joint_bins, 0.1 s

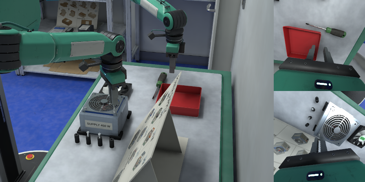R joints 104 41 -113 108 -85 73 -153, 558 -183 155, 1 0 -100, -61 79 0, 8. L joints 89 25 -98 71 92 -82 47, 715 149 128, 0 0 -100, -1 100 0, 30. Torso joints 680. Base. Camera 859 -1146 795, -19 84 -52, 98 22 0

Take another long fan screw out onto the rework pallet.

130 129 127 128 129 128 151 1 128 128 128 128 128 128 128 70 128 128 128 128
